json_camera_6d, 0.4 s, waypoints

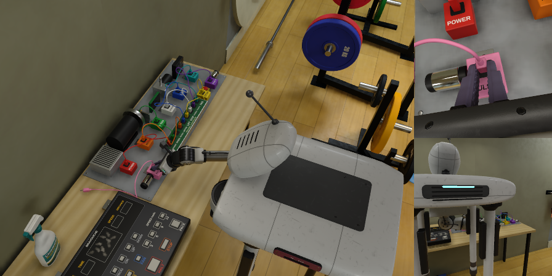R -236 130 1875, -68 24 69, 39 -68 62, 13. Base. Camera 2415, 4 -66 -75
{"arm": {"position": [-0.236, 0.130, 1.875], "rotation": [-0.618, -0.694, -0.369, 0.392, -0.679, 0.620], "gripper": 0.013}, "base": [0.000, 0.000, 0.000]}

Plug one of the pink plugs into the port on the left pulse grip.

{"arm": {"position": [-0.238, 0.137, 1.884], "rotation": [-0.632, -0.689, -0.354, 0.391, -0.678, 0.622], "gripper": 0.000}, "base": [0.000, 0.000, 0.000]}
